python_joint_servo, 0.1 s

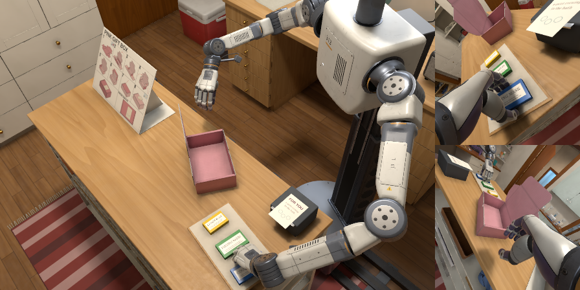R joints -2 53 -5 106 91 -56 -50, 468 -288 976, 14 22 -97, 54 80 26, 34, tips 15 23 124, 21 71 125, 4 72 125, -12 71 122, -27 74 109. L joints 51 52 -73 63 117 -57 -87, 542 345 863, 0 0 -100, -22 98 0, 60, tips 15 -10 124, 21 -84 125, 4 -84 125, -12 -85 122, -27 -85 109. Torso joints 830. Base. Camera 732 832 2092, -15 -62 -77, -95 32 -7
right.servo_j([-0.027, 0.931, -0.090, 1.858, 1.580, -0.981, -0.880])
right.gripper.move(0.034)
right.move_thumb(0.015, 0.023, 0.124)
right.move_index(0.021, 0.071, 0.125)
right.move_middle(0.004, 0.072, 0.125)
right.move_ring(-0.012, 0.071, 0.122)
right.move_little(-0.027, 0.074, 0.109)
left.servo_j([0.882, 0.916, -1.280, 1.103, 2.037, -1.002, -1.525])
left.gripper.move(0.060)
left.move_thumb(0.015, -0.010, 0.124)
left.move_index(0.021, -0.084, 0.125)
left.move_middle(0.004, -0.084, 0.125)
left.move_ring(-0.012, -0.085, 0.122)
left.move_little(-0.027, -0.085, 0.109)
torso.move(0.830)
base.move(0.000, 0.000, 0.000)

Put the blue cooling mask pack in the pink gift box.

right.gripper.move(0.033)
right.move_middle(0.004, 0.071, 0.125)
right.move_ring(-0.013, 0.071, 0.122)
left.gripper.move(0.051)
left.move_thumb(0.015, -0.014, 0.124)
left.move_index(0.021, -0.079, 0.125)
left.move_middle(0.004, -0.079, 0.125)
left.move_ring(-0.012, -0.080, 0.122)
left.move_little(-0.028, -0.080, 0.109)
